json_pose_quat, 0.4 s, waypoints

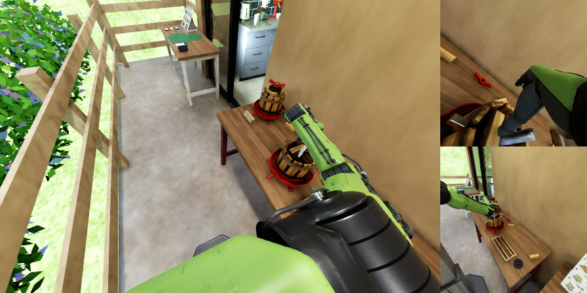R 389 -628 245, -23 -17 -96, -4 -98 19, 67, tips 15 -10 123, 15 102 125, 6 43 74, -10 40 66. Base. Head -23 53. Camera 119 -29 806, 56 -24 -80, -39 -92 0
{"arm": {"position": [0.389, -0.628, 0.245], "rotation": [0.092, 0.989, -0.031, -0.115], "gripper": 0.067, "thumb": [0.015, -0.010, 0.123], "index": [0.015, 0.102, 0.125], "middle": [0.006, 0.043, 0.074], "ring": [-0.010, 0.040, 0.066]}, "base": [0.000, 0.000, 0.000], "head": [-0.400, 0.919]}

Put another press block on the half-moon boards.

{"arm": {"position": [0.376, -0.720, 0.248], "rotation": [0.209, 0.977, -0.041, 0.033], "gripper": 0.071, "thumb": [0.015, -0.011, 0.123], "index": [0.016, 0.105, 0.124], "middle": [0.006, 0.044, 0.073]}, "head": [-0.399, 0.920]}
